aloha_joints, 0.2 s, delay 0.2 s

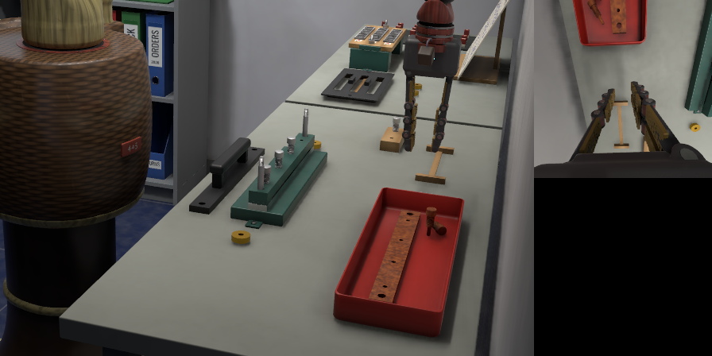R joints -10 43 22 62 -1 52 -92, 756 130 105, 1 -1 -100, -97 -23 -1, 32. Torso joints 253. Base. Camera 1203 -1257 574, -45 82 -36, 87 49 5
[-0.180, 0.748, 0.390, 1.082, -0.014, 0.903, -1.614, 0.24, 0.253, 0.000, 0.000, 0.000]

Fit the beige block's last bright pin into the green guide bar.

[-0.305, 0.674, 0.428, 1.164, -0.010, 0.863, -1.491, 0.24, 0.253, 0.000, 0.000, 0.000]
